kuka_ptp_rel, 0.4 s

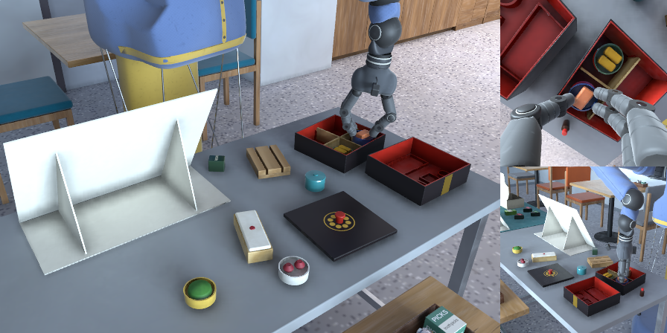R joints 105 12 -116 95 -68 16 -39, 744 42 69, -6 -3 -100, -85 -52 7, 32, tips 0 -27 176, 15 27 178, -15 27 178. Torso joints 634. Camera 1361 -988 653, -61 60 -52, 70 71 0

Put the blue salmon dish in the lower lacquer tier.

PTP_REL {A1 -0.90, A2 -0.05, A3 -0.37, A4 -0.19, A5 0.46, A6 -0.86, A7 -0.08}
GRIP(16.6)
